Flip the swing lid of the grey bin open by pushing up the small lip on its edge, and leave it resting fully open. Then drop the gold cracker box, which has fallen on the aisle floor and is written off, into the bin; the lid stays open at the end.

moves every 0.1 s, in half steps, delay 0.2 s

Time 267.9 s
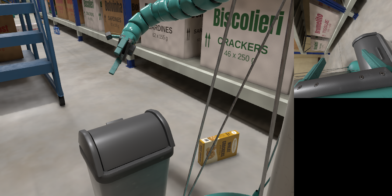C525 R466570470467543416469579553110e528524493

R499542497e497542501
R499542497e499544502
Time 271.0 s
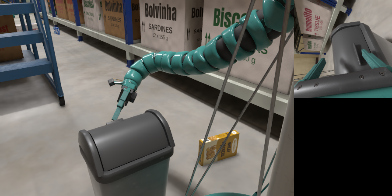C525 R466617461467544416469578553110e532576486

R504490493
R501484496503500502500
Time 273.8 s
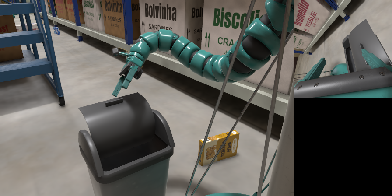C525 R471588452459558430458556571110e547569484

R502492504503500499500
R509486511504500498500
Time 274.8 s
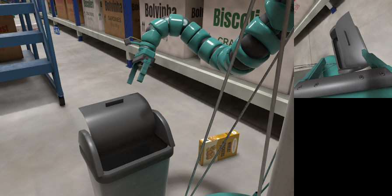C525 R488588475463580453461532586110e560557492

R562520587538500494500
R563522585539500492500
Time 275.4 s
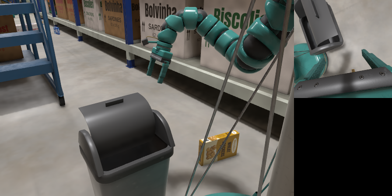C525 R508596502470595489462499593110e577551494

R589558543514500476500
R590562538511500473500
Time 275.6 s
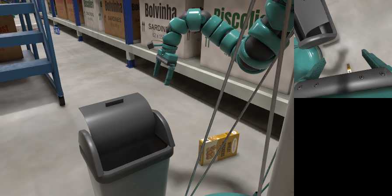C525 R517601508477597496463495593110e582552493

R591566537509502472500
R592566535509502472500
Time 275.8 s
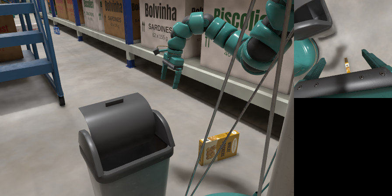C525 R527608512486599499462495592110e585553492

R591564537510502471500
R592564535510500471500e510564485
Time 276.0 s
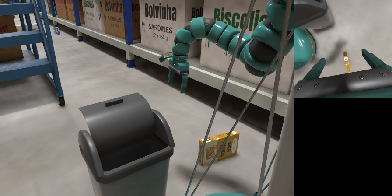C525 R536615516496600502462496593110e587556490

R592564535512500472500e510566485
R588560537511500473500e508554484
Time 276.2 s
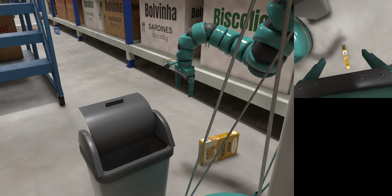C525 R546622520507600505462498593110e589562489

R591560537509502472500e507548483
R590562534509502472500e505546482
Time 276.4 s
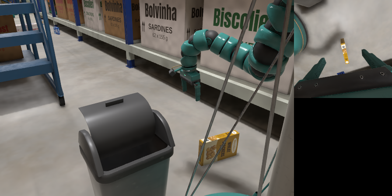C525 R556629524516598509462498592110e590567487

R590564534512500472500e505540482
R591562537512500472500e501542484
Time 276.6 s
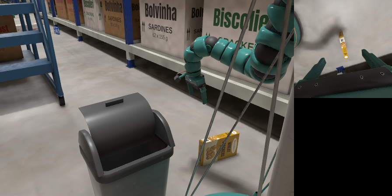C525 R565636528526596511462499593110e591573486

R579552533511500476500e499540487
R570546528509500479500
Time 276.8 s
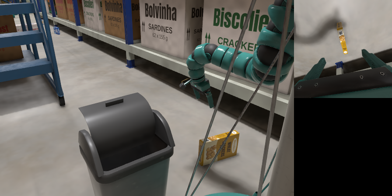C525 R575643532535592515462499593110e591577484

R549532521508500484500
R531518511505500489500
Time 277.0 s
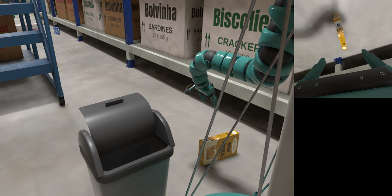C525 R583648535542589517462500593110e591580483

R511506505
hold
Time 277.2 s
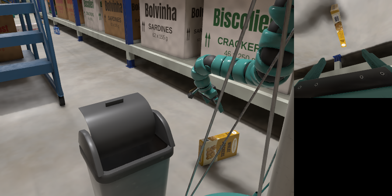C525 R587651536546587518463500593110e591582483

hold
hold
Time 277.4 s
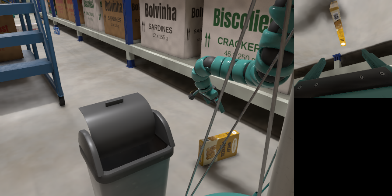C525 R587651536546587519462500593110e591582482

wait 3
R497498501
hold
hold
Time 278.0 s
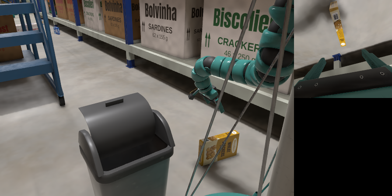C525 R587651536546587519462500593110e590582483

hold
R500502500
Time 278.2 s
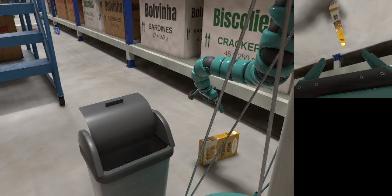C525 R587651536546587519462500593110e590582483

R500510500e500514500
R498524499e500528500
R499538497e500540500
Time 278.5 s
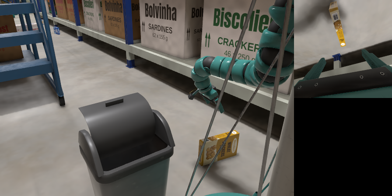C525 R587651537546587519463500593110e590583483

R501548498e498546499
R500550500e496548499
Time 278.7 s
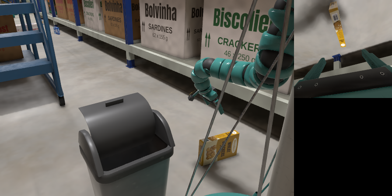C525 R587655537546587519462500593110e590587483

R498544499e497544501
R498538499e500542500
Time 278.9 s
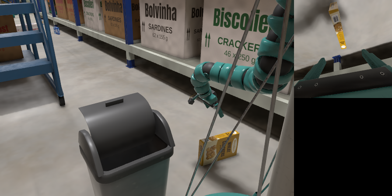C525 R587661536546587519463500593110e590592482

R498538499e500542500
R500540500e500542500
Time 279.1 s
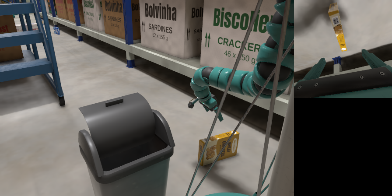C525 R587665536546587519463500593110e590597482

R501540498e500542500
R501538498e500540500
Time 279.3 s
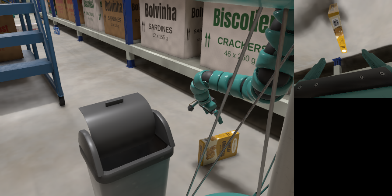C525 R587670537546587519462500593110e589601482

R498536499e500540500
R498536499e500540500
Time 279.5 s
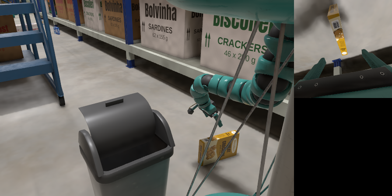C525 R587674536546587519463500593110e590605482

R500536500e500540500
R500534500e500538500
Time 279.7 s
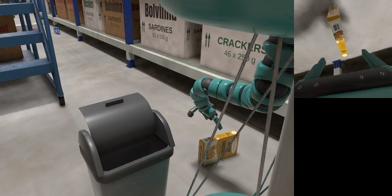C525 R587678536546587519462500593110e590609482

R500530500e502534501
R500520500e503528502
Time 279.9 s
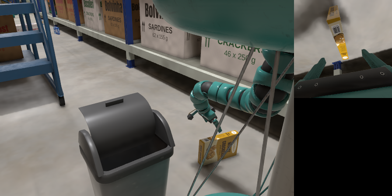C525 R587682536546587519462500593110e590614482

hold
hold
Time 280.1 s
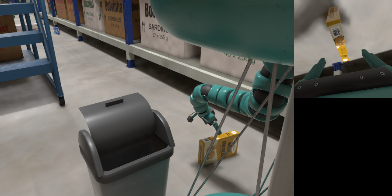C525 R587685536546587519462500593110e590617482

R501498498
hold
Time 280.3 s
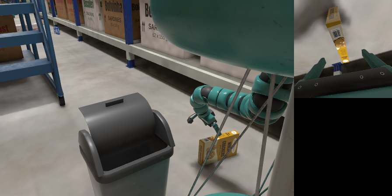C525 R587686537546587519462500593110e590617483

hold
R503510499500500500493
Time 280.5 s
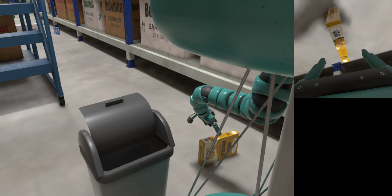C525 R587686536546587519462500593110e590617482

R506524499500502500500
R511546498
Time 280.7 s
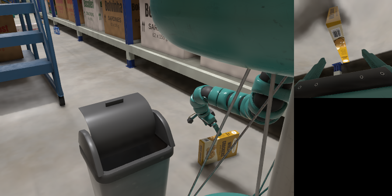C525 R587687536546587519462500593110e590617482

R514562497
R517566497500502500493
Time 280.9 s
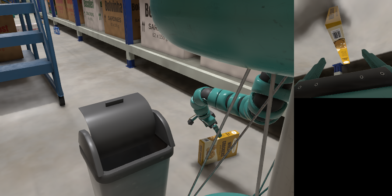C525 R588691536546587518463500593104e589620482

R513560502
R511554502503500499493
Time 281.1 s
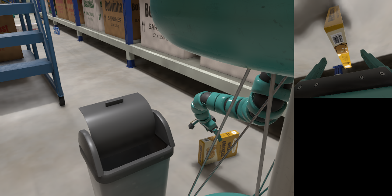C525 R590699536547587518464500593097e587623481

R511548502
R508536503500498500493
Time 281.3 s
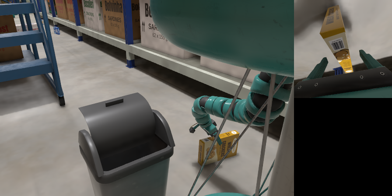C525 R591705537547587518465500593090e584626481

R504522501
R499508502502500501493
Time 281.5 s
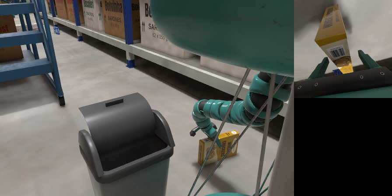C525 R592709537547587517464501593083e582628480

hold
R503498499501500498496
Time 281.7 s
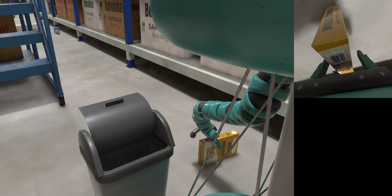C525 R592710537546587518464500593076e581629480

R503498499500500500493
R501498498500500500493
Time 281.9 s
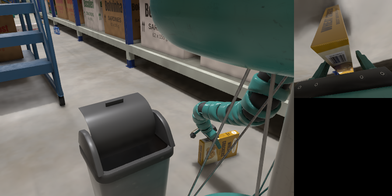C525 R592710537547587518464500593072e581629480

R500498500500500500493
R500498500500500500493
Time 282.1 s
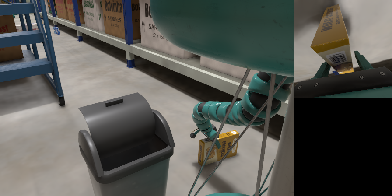C525 R592710537547587518464500593065e581629480

R500498500500500500493
R501498498500500500493
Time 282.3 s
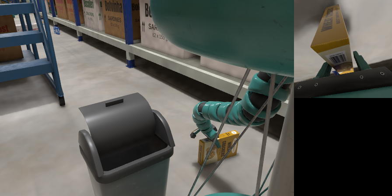C525 R592710537547587518464500593058e581629480

R500498500500500500493
R500498500501500498493
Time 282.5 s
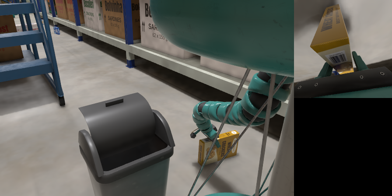C525 R592711537547587518464500593051e581629480

R500498500501500498493
R500498500500500500493
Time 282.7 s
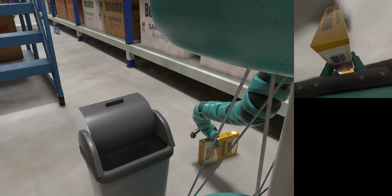C525 R592711537547587518464500593044e581629480

R500498500500500500493
hold
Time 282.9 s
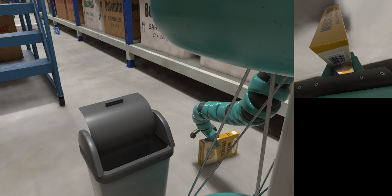C525 R592711537547586518464500593040e581629480

R501498498500500500493
R501498498500500500504
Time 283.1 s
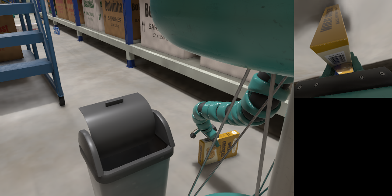C525 R592711537547586518464500593040e581629480

hold
hold
